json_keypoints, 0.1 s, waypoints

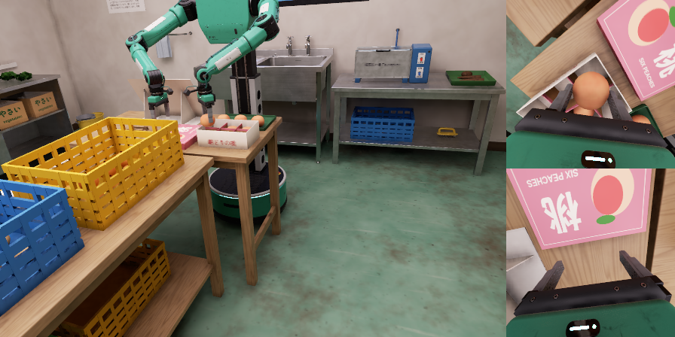R 632 -182 910, 0 -1 -100, 100 1 0, 110. L 666 111 931, 0 0 -100, -70 -71 0, 68. Base. Camera 2125 919 1435, -84 -34 -43, -35 94 -7
{"right": {"points": [631.4, -181.6, 1030.3, 567.1, -182.8, 910.0, 696.7, -181.9, 910.6]}, "left": {"points": [666.1, 111.1, 1051.0, 635.6, 79.2, 931.1, 697.2, 142.2, 931.0]}, "base": [0.0, 0.0, 0.000]}

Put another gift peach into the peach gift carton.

{"right": {"points": [631.5, -181.3, 1030.3, 567.0, -182.5, 910.0, 697.0, -181.6, 910.5]}, "left": {"points": [667.7, 110.9, 1038.2, 639.1, 79.9, 918.2, 697.6, 140.2, 918.1]}, "base": [0.5, -0.9, 0.000]}
